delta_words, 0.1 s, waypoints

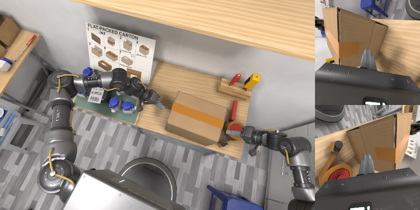R 374 897 167, -71 64 29, -60 -77 24, 0. L 32 899 304, 71 65 -29, -60 76 24, 0. Base. Camera 1046, 1 94 33, 100 -1 0

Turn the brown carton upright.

R left 6 up 1 near 14 tipaway 0 open 1 L left 5 up 1 near 14 tipaway 0 open 1 B500500500
